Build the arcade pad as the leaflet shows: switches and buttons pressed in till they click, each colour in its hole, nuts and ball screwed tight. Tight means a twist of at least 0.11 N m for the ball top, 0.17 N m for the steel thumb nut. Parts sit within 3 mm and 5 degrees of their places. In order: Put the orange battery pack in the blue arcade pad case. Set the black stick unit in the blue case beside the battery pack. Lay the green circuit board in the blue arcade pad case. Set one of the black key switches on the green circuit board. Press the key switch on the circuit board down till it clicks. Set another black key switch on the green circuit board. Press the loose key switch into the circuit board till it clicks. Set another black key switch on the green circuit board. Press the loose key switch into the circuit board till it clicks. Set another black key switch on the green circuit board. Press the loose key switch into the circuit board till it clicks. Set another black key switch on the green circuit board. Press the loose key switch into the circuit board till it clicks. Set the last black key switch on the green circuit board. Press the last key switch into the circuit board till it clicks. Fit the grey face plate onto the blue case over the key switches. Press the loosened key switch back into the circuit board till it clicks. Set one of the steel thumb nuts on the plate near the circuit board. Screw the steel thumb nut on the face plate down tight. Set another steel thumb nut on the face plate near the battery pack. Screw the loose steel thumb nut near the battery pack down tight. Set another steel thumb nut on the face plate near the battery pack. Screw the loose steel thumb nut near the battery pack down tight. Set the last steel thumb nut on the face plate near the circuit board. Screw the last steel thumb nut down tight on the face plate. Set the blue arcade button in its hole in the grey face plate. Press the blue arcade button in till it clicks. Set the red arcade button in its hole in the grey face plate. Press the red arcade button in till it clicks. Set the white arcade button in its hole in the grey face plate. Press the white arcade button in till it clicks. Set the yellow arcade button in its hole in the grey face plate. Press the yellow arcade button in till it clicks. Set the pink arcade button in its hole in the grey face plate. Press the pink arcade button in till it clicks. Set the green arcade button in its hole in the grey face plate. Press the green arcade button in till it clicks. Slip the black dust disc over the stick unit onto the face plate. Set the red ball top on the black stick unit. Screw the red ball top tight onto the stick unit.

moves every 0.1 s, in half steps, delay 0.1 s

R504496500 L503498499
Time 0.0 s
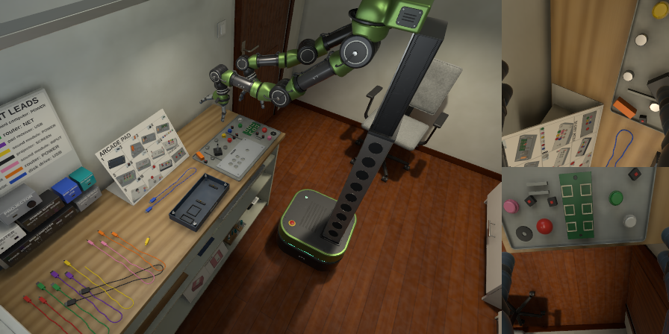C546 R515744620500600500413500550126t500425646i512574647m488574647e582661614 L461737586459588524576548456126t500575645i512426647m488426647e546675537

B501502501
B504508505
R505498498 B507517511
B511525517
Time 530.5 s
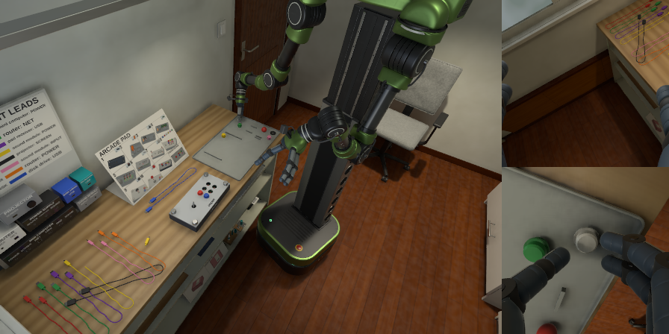C546 R499783640501600500509500600027t500477646i512522647m488522647e541687593 L523665409438553441452534581126t500575645i512425647m488426646e613690467

hold
hold
hold
hold
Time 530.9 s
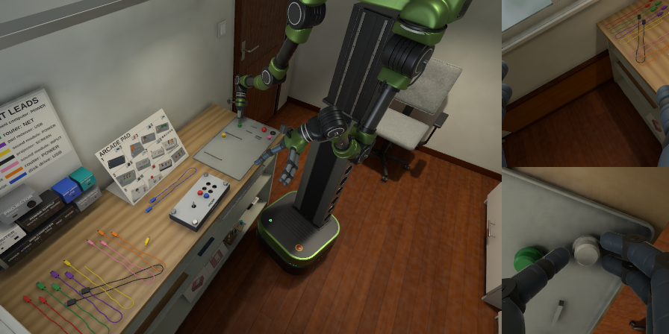C546 R499788640501600500509500600027t500477646i512522647m488522647e539686596 L522665409438553441452534581126t500575645i512425647m488426646e613690467

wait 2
Rt500506500i500494500m500494500
hold
Rt500506500i500494500m500494500
Rt500506500i500494500m500494500
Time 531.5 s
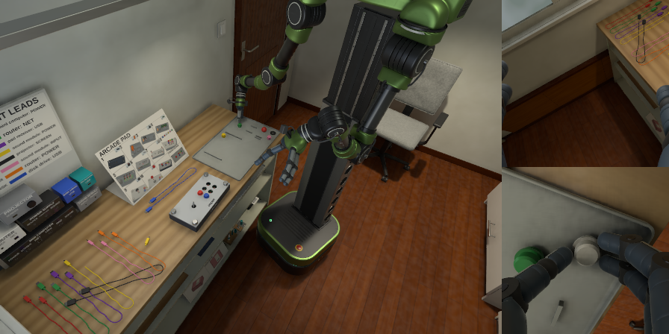C546 R499788640500600500509500600020t500481646i512518647m488518647e539686596 L522665409438553441452534581126t500575645i512425647m488426646e613690467

Rt500501499i500494499m500499499
Rt500503499i500497499m500497499
Rt500508497i500495498m500494498
Rt500512495i500493497m500492497
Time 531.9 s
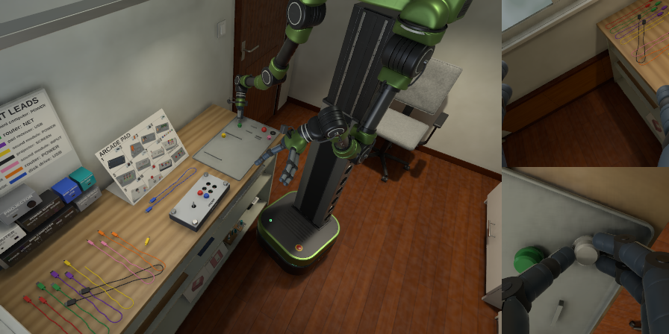C546 R499788640500600500509500600016t500482646i512515647m488516647e539686596 L523665409438553441452534581126t500575645i512425647m488426646e613690467

R503486499t500509497i500494498m500493498
R501466498t500508497i500494497
R499446479499498502500i500493497
R492432447499496502500m500493497
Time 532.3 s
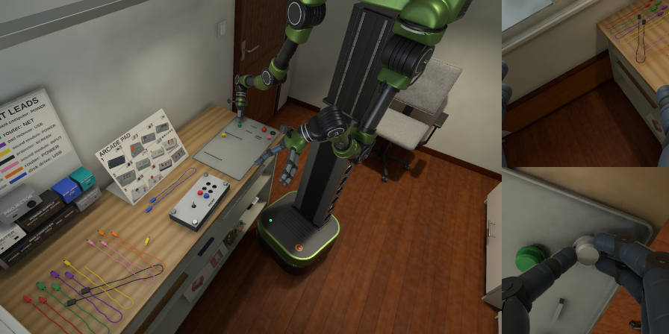C546 R498786640501600500509500600014t500484645i512515647m488516647e540686595 L522665409438553441452534581126t500575645i512425647m488426646e613690467

R484438408500494500500t500509497i500492497m500492497
R477458376500494500500i500491497m500491497
R472478354500492500500t500511496
R470488344500492500500
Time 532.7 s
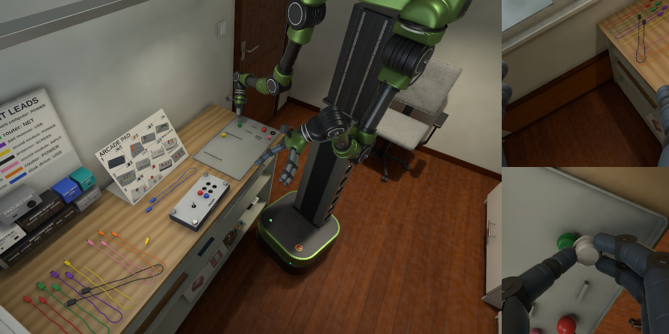C546 R496777629500600500507500600014t500484645i512515647m488516647e546691582 L523665409438553441452534581126t500575645i512425647m488426646e613690467

R469492341499492502500
R471494342497492501500t500510496i500490496
R470496344497492501500
R471496342497492501500
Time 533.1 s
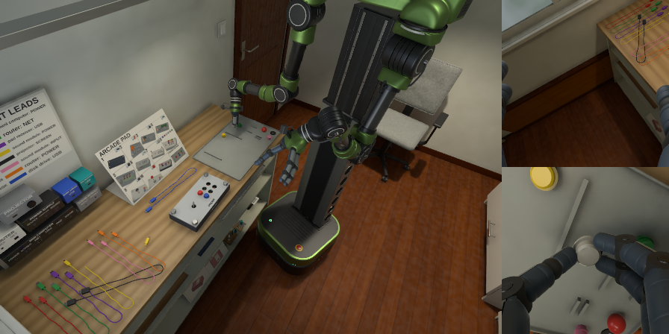C546 R491776604500600501503499600014t500485645i512515647m488516647e554693569 L523665409438553441452534581126t500575645i512425647m488426646e613690467

R469496341499492502500
R469494341499492502500
R469496341
R468496343497494501500
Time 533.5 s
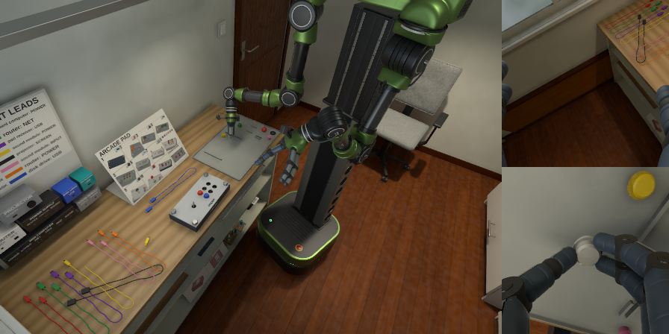C546 R486775579501600501498499600014t500485645i512515647m488516647e561693565 L523665409438553441452534581126t500575645i512425647m488426646e613690467

R466496342497492501500
R466494342497492501500
R467494341497492501500
R467496341497492501500
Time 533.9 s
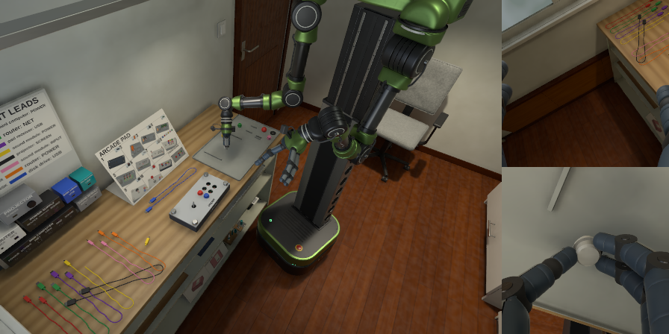C546 R481775555501600501494499600014t500485645i512515647m488516647e561693565 L523665409438553441452534581126t500575645i512425647m488426646e613690467

R467496341497492501500
R467494341496492503500
R467494341497492501500
R467494341497492501500
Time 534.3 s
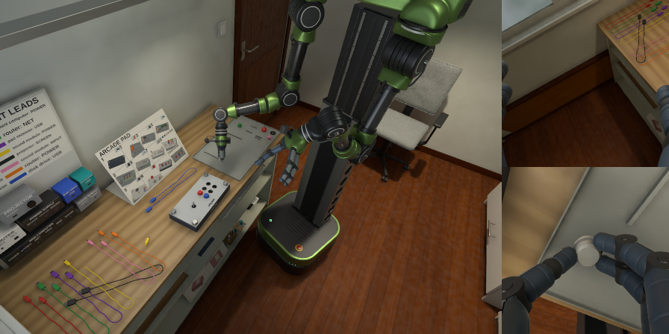C546 R475774530501600501490499599014t500485645i512515647m488516647e554693565 L523665409438553441452534581126t500575645i512425647m488426646e613690467

R467494341497492501500
R467494341497492501500
R467494345497494501500m500490496
R467494354497494501500
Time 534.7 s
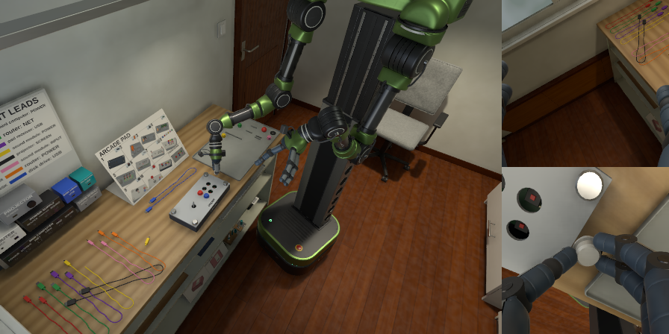C546 R470773505501600501485499599014t500485645i512515647m488516647e542691557 L523665409438553441452534581126t500575645i512425647m488426646e613690467

R473502379497494501500
R483516414
R493522450
R498518477
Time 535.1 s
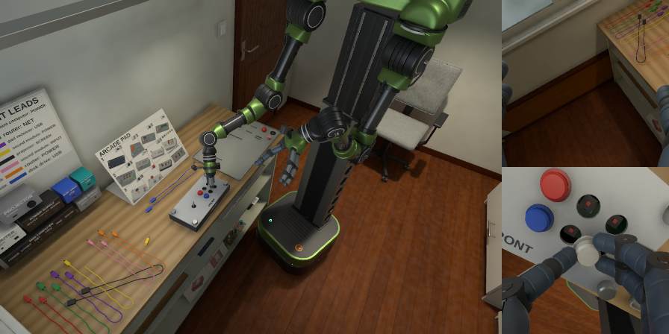C546 R466774484500600500482500598014t500485645i512515647m488516647e530686546 L523665408438553441452534581126t500575645i512425647m488426646e613690467

hold
hold
hold
hold
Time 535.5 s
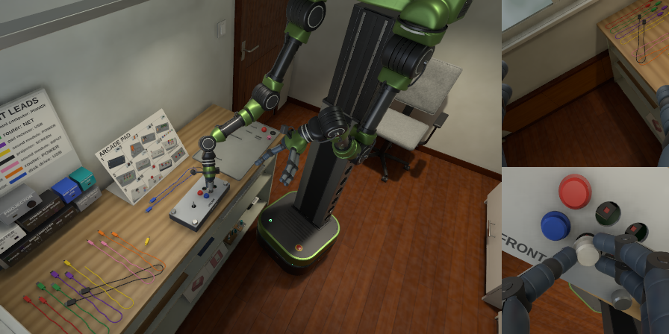C546 R465777481500600500482500598014t500485645i512515647m488516647e527684544 L523665409438553441452534581126t500575645i512425647m488426646e613690467

hold
hold
R503498499506500501500
R503500499513500502500
R504502497513500502500
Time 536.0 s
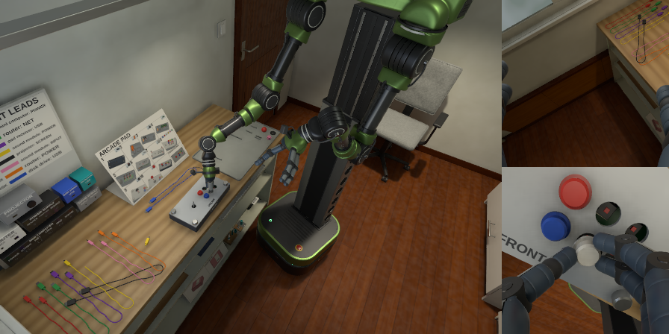C546 R465777481500600501482499598014t500485645i512515647m488516647e527684543 L523665408438553441452534581126t500575645i512425647m488426646e613690467

R503506499
R502510501
R502512501
R502512501
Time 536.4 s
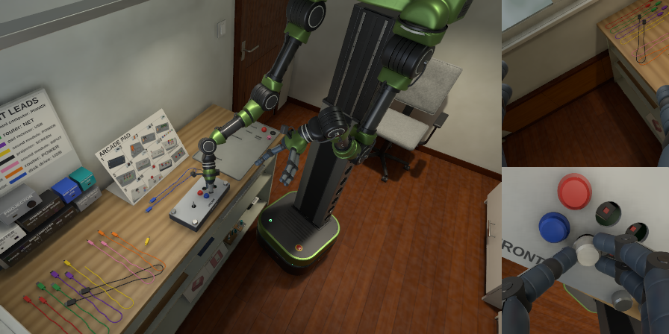C546 R465778481500600506482494598014t500485645i512515647m488516647e526683541 L523665408438553441452534581126t500575645i512425647m488426646e613690467

R502512501
R502508501
hold
hold
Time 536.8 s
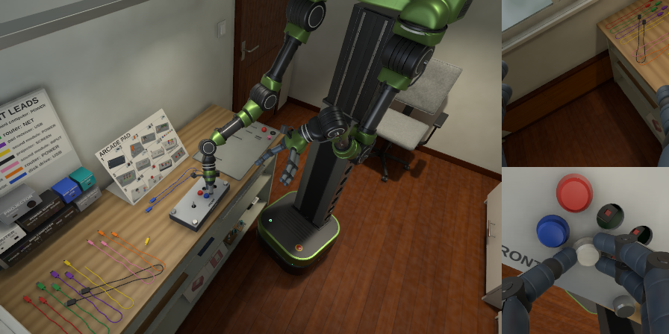C546 R465780481500600506482494598014t500485645i512515647m488516647e524683540 L523665409438553441452534581126t500575645i512425647m488426646e613690467

hold
Rt500507498i500492497m500493498
R502498501t500502499i500497499m500497499
R502496501t500499500i500501500m500501500
R502494501t500498500i500502500m500502500
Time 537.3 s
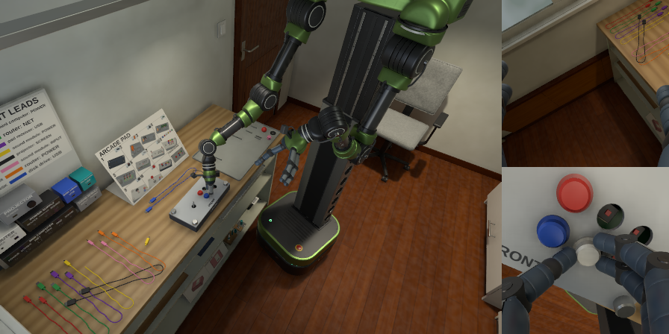C546 R465780481500600506482494598015t500484645i512515647m488516647e524683540 L523665409438553441452534581126t500575645i512425647m488426646e613690467

R502486501t500497500i500504500m500503500
R503478504t500497500m500503500
R501472507502500501500i500503500
R500470513506500501500
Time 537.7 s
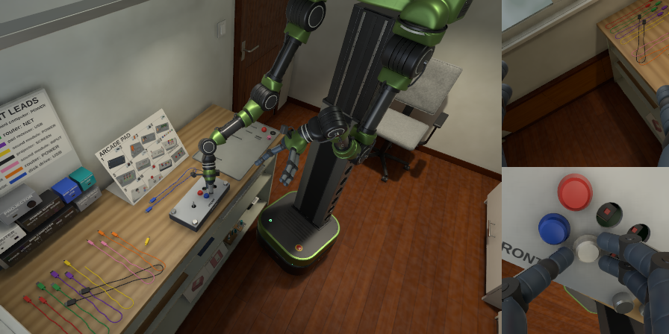C546 R465778481500600506482494598021t500481645i512519647m488519647e525683541 L523665408438553441452534581126t500575645i512425647m488426646e613690467

R497476525512500503500t500499500
R495486533514500502500
R494496531512500503500
R498506519
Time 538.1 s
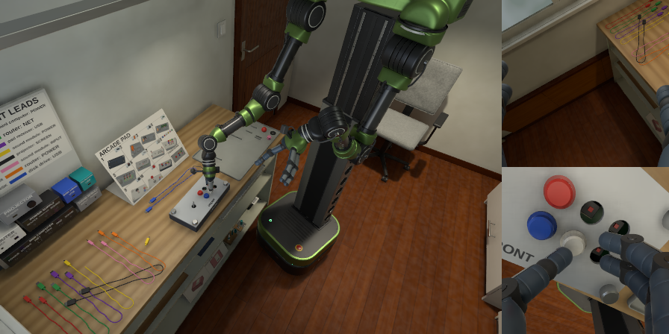C546 R465775485498599511482489598024t500480645i512520647m488520647e528685543 L523665408438553441452534581126t500575645i512425647m488426646e613690467

R500516509
R500524504
R501530503
R501534503t500498501
